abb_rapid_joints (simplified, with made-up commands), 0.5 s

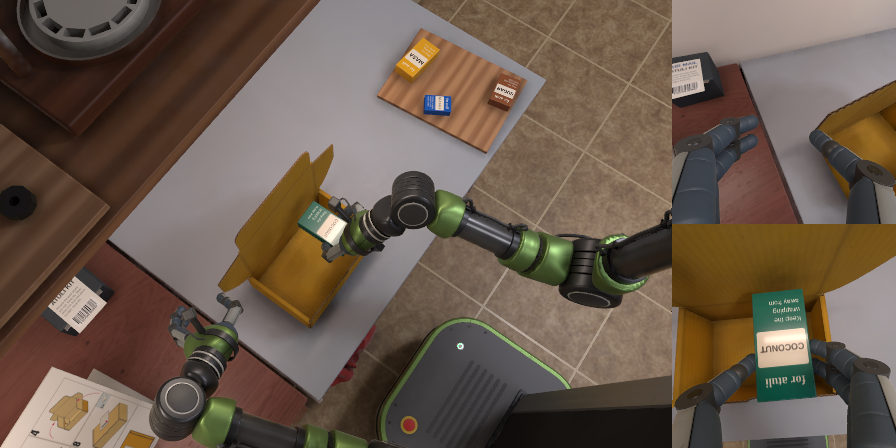R joints -17 -2 111 31 -74 98, 531 -43 882, 47 -1 -88, 0 -100 1, 51, tips 0 -35 145, 12 33 147, -12 34 147. L joints 18 14 92 61 -103 42, 636 229 927, 64 -35 -69, -47 -88 0, 55, tips 0 37 145, 12 -36 147, -12 -36 146. Torso joints 637. Base. Camera 330 244 1994, 18 -26 -95, -81 -59 0
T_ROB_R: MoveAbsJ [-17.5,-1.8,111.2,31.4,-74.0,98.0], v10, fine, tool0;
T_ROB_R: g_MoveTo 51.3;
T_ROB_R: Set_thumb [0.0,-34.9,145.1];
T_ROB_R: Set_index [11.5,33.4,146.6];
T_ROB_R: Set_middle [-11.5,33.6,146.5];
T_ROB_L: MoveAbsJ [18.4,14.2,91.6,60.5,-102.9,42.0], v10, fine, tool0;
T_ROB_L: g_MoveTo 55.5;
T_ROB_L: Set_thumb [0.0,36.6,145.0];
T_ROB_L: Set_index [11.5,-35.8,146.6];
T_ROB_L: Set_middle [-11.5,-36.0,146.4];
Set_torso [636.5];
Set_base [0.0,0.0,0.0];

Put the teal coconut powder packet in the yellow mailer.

T_ROB_R: MoveAbsJ [-29.1,3.7,105.0,24.8,-67.8,107.6], v200, fine, tool0;
T_ROB_R: g_MoveTo 36.8;
T_ROB_R: Set_thumb [0.0,-21.2,142.1];
T_ROB_R: Set_index [11.5,20.5,144.4];
T_ROB_R: Set_middle [-11.5,20.1,144.3];
T_ROB_L: MoveAbsJ [18.4,14.1,91.7,60.5,-102.9,42.0], v10, fine, tool0;
T_ROB_L: g_MoveTo 55.6;
T_ROB_L: Set_thumb [0.0,36.9,145.1];
T_ROB_L: Set_index [11.5,-36.0,146.9];
T_ROB_L: Set_middle [-11.5,-36.5,147.2];
Set_base [0.1,0.0,0.0];
